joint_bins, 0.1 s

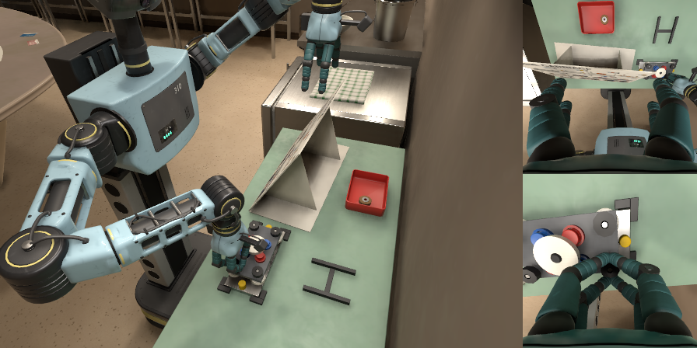R joints 85 68 -91 125 85 -86 153, 388 -238 61, 0 0 -100, -9 -100 0, 0, tips 19 -6 131, 19 5 131, -19 7 130, -19 -4 130. L joints 127 13 -91 56 -63 115 -42, 491 88 401, 0 0 -100, 0 -100 0, 112, tips 19 66 131, 19 -66 131, -19 -66 131, -19 66 131. Torso joints 651. Base. Camera 640 -609 729, -30 68 -67, 93 37 -5

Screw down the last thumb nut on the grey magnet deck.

128 128 128 129 127 127 131 0 128 128 128 128 128 128 128 128 128 128 128 128 128 128 128 128 128 128 128 255 128 128 128 128 128 128 128 128 128 128 128 128 128 128 128 128
